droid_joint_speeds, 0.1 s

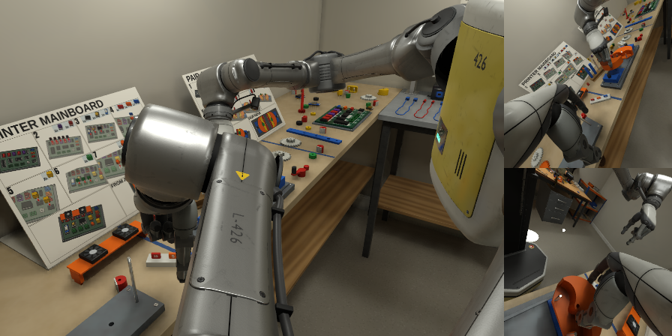R joints 44 57 -44 119 98 -72 -44, 513 -163 115, 1 1 -100, -25 97 1, 36, tips 12 13 134, 17 83 135, 7 49 68, -11 46 60. L joints 49 68 -54 140 61 -60 30, 501 145 183, 0 0 -100, -58 81 0, 47, tips 12 -7 134, 17 -94 135, 7 -47 80, -11 -44 71. Torso joints 731. Base. Camera 311 545 533, 18 -88 -45, -98 -20 0

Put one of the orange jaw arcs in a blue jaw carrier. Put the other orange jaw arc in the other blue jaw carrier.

[-0.01, -0.01, -0.01, -0.01, -0.02, 0.01, -0.01, 0.80, 0.000, 0.000, 0.000, 0.000, 0.000, 0.000, 0.000, 0.000, 0.000, 0.000, 0.000, 0.000, 0.00, 0.00, 0.00, 0.00, 0.00, 0.00, 0.00, 0.55, 0.000, 0.000, 0.000, 0.000, 0.000, 0.000, 0.000, 0.000, 0.000, 0.000, 0.000, 0.000, 0.000, 0.000, 0.000, 0.00]
